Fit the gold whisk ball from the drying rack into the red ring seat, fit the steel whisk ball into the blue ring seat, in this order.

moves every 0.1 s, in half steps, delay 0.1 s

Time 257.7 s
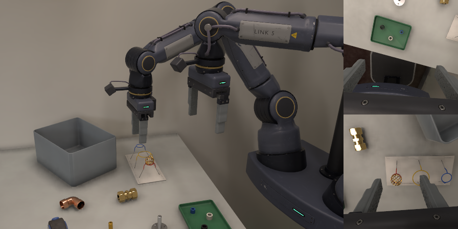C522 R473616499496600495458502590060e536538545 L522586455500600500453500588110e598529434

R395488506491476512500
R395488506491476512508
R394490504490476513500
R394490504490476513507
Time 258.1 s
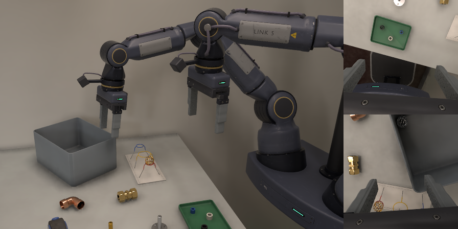C522 R450614500490599487441504581075e524549542 L522586455500600500453500588110e598529434

R404494504491478512500
R417500502493480511500
R436512502495484509500
R463530501
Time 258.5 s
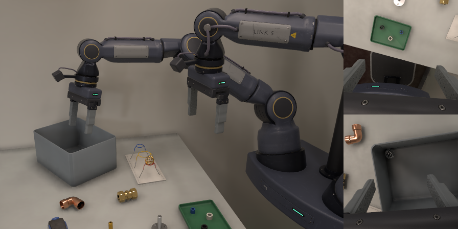C522 R430613501485597479429504570082e513566535 L522586455500600500453500588110e598528434

R487534500498498504500
R498518501
R503502500
hold
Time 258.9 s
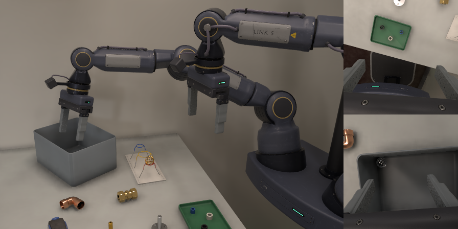C522 R426619501484596478427504568082e512568535 L522586456500600500453500588110e598528434

R503498498
hold
R502500499
R501520492
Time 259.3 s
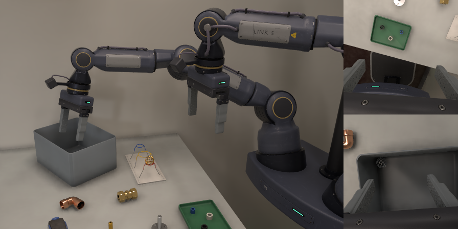C522 R426619501484596478427504568082e512568535 L522586455500600500453500588110e598528434

R499546483
R496572475
R492586471500498500500
R493580472
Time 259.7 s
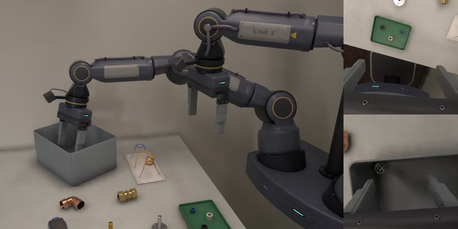C522 R425633496484596477427504568082e509574533 L522586455500600500453500588110e598529434

R495562478501500502500
R497538487
R499524493
R497512505
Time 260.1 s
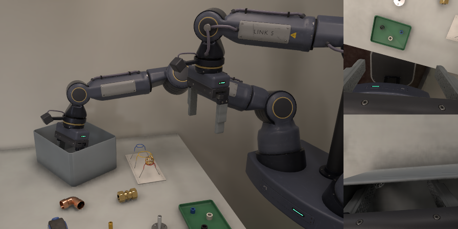C522 R424643493484596478427503568082e508579531 L522586455500600500453500588110e598528434

R493508521
R484512541 L502500499
R478518556
R483506546
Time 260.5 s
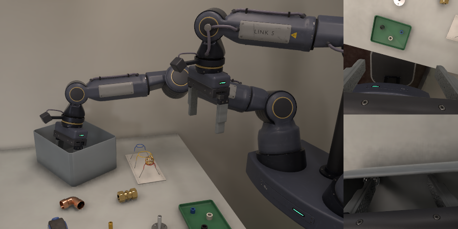C522 R420644501484596477427504568082e506585531 L522586455500600500453500588110e598529434

R496486521503500500494
R516464485
R535460460
R534472463
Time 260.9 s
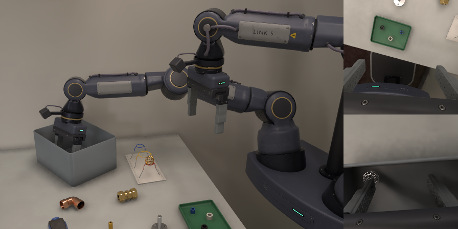C522 R422640499484596478427503568082e508579533 L522586455500600500453500588110e598528434

R518488484e503486508
R506498498499500498494
hold
hold
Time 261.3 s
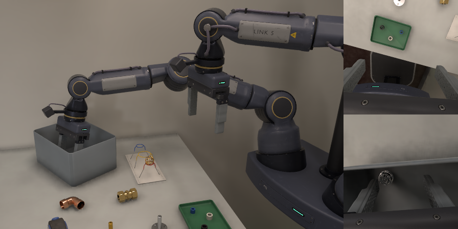C522 R424639497484596478427504568070e508577534 L522586455500600500453500588110e598528434

hold
R503496500
hold
R506504495500500500503
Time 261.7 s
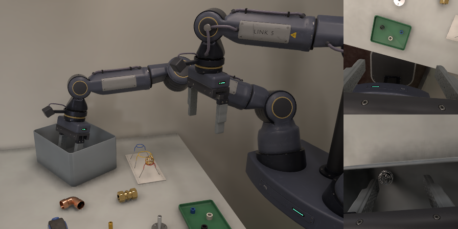C522 R424639497484596478427504568070e508577534 L522586455500600500453500588110e598528434

R514522486496498498500
R516538482495498497500
R508542484
R501532489
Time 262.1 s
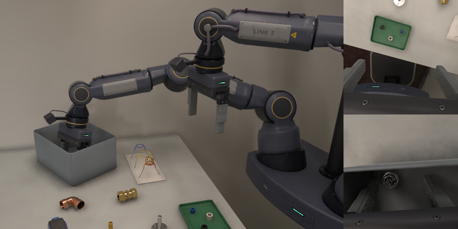C522 R426646494486596475426507567073e508579534 L522586455500600500453500588110e598528434

R501516494
hold
hold
R503496500500500500494
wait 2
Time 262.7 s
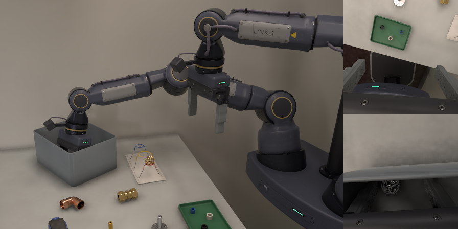C522 R425648494486596475426507567073e507580534 L522586455500600500453500588110e598528434

hold
R503498498500500500494
hold
R503498500500500500494
